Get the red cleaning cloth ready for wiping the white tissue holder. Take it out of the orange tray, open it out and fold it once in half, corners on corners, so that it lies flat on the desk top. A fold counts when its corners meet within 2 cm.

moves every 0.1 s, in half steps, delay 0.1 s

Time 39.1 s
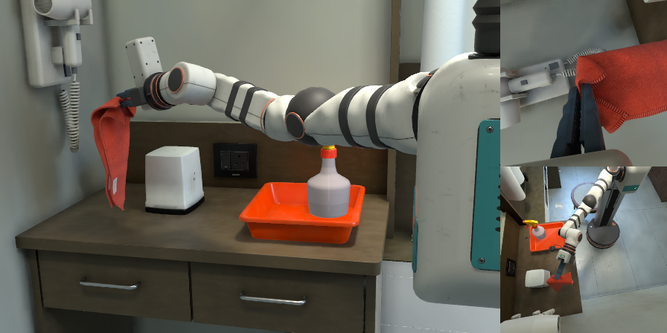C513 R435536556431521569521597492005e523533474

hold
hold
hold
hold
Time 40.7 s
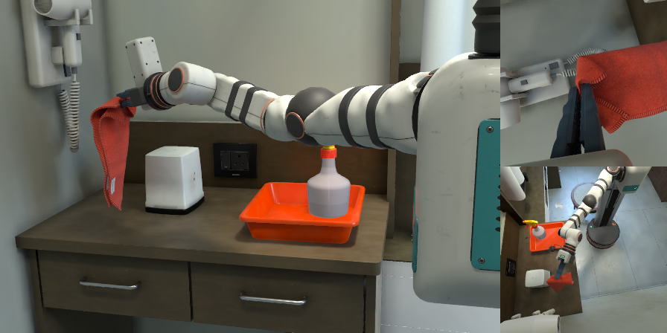C513 R435536556431521569521597492005e523533474

hold
hold
hold
hold
hold
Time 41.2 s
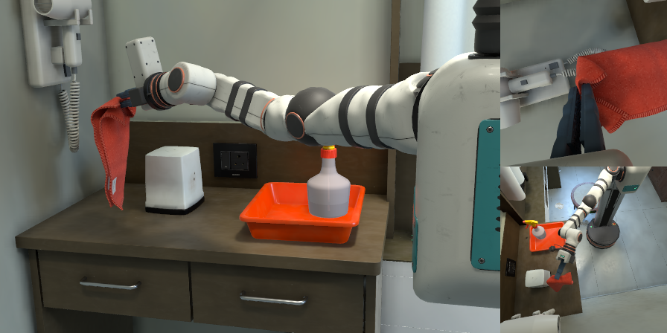C513 R435536556431521569521597492005e523533474

hold
R505528496500500500500
R508560493499500497500
R514570494497500492500
R522566493495498488500
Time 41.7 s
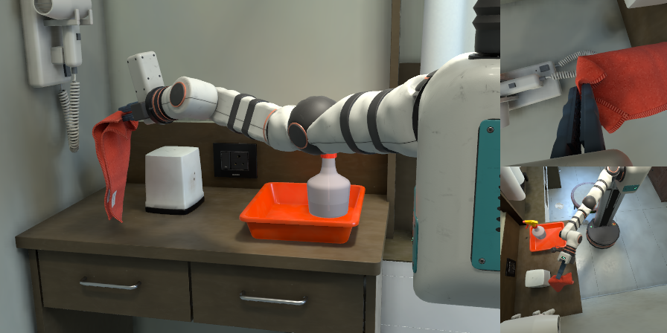C513 R437547555432524569525596491005e525538473

R530564491491496482500
R540562489491496475500
R547558488490494472500
R550554486489494469500
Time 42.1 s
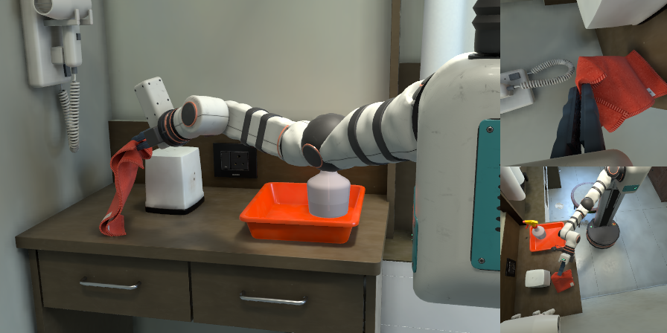C513 R445561554435540564541590486005e531544475

R557544482487494469500
R562536480486492466500
R565532479484492465500
R566532480486494466500
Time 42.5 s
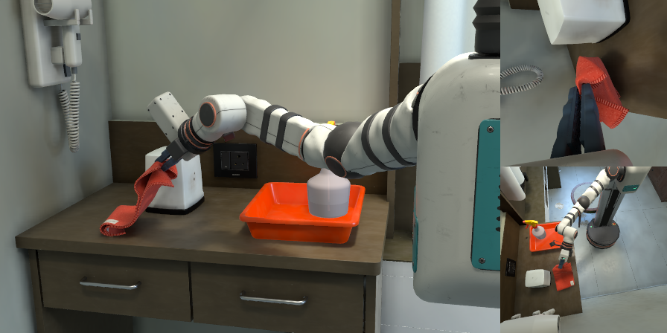C513 R458570550444561557563576480005e540547478

R562538480486494466500
R557546482486496466500
R554552483488498467500
R552556482488498467500
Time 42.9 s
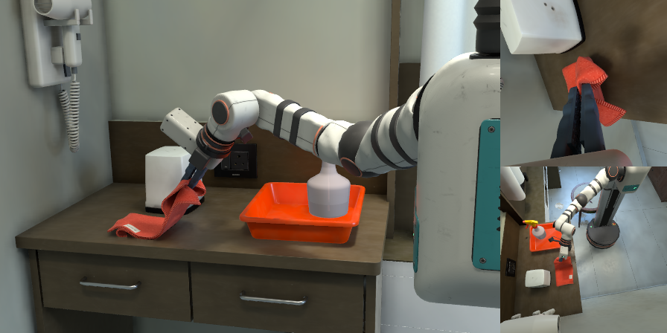C513 R470581547460578549580556477004e544547479

R550558481487500469500
R550558481487500469500
R550556481487498469500
R546552481489498469500
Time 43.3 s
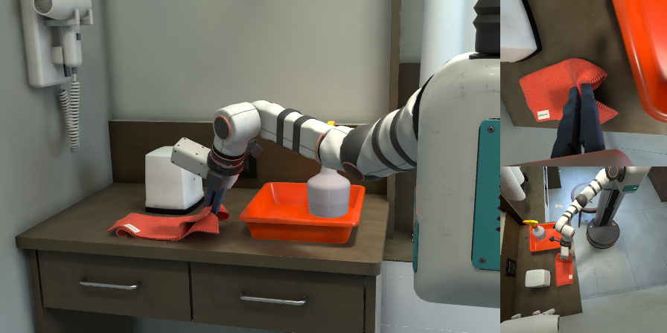C513 R481594543480589540591533473004e544548478

R530530486494500481500
hold
R502498496
hold
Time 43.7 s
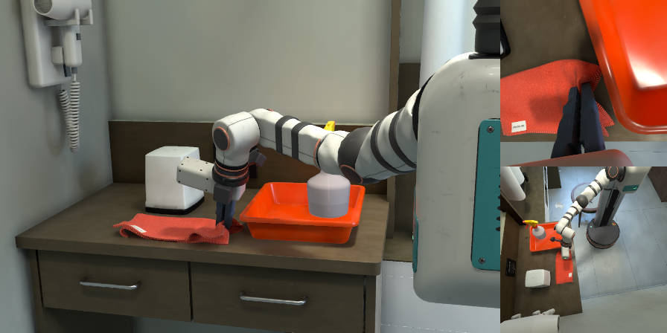C513 R485598542487592538593525473004e543549478

hold
hold
R501498498
R502498501
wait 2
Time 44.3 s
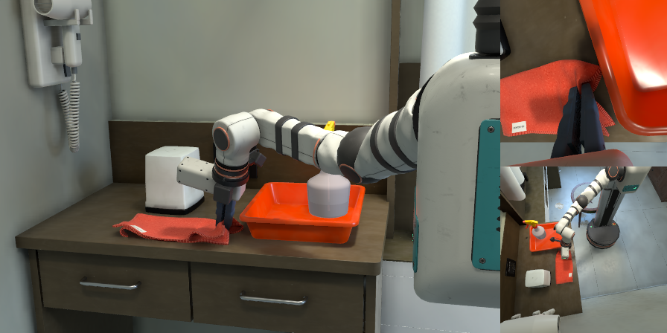C513 R485598542487592538593525473004e543549478

hold
R498464499503500506500
R495428497506502514500
R496416495508502515500
R495418497510500516500
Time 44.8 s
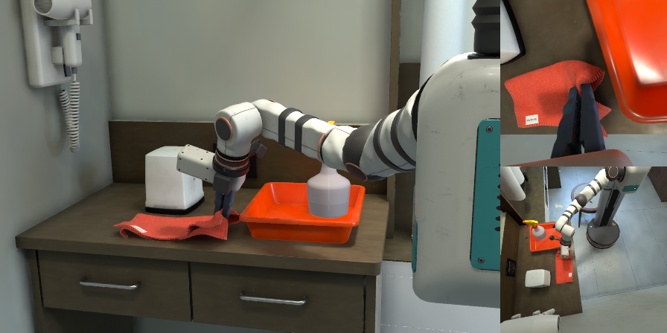C513 R484588542481589541591532473004e548547480

R489418499509502518500
R484418501508502520500
R478420502509502522500
R474422502509502525500
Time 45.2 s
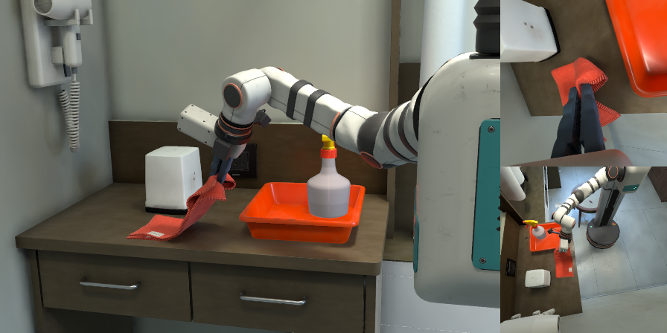C513 R481570543469582547585546474004e552542482

R470426502511502526500
R467430503510504528500
R461436505509504530500
R456446507511502531500
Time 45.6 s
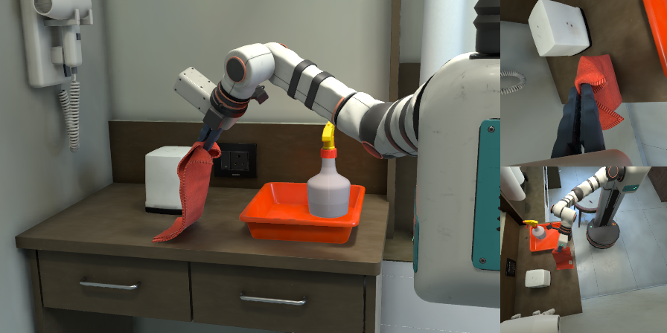C513 R474554544455571554573564476004e551540483

R452458506513500531500
R447468506513500531500
R444480509510500532500
R444492509511500531500
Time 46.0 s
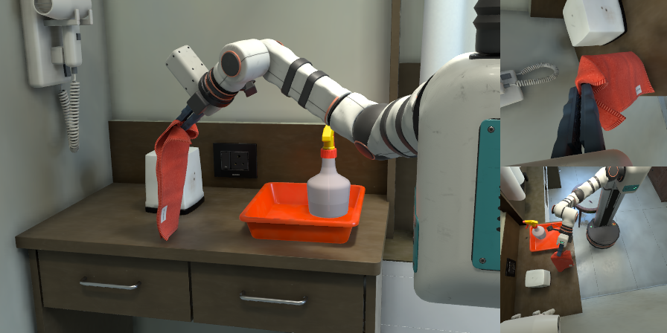C513 R463546546440554559556581482004e547542481

R466498505508502520500
hold
R502498496502500501500
hold
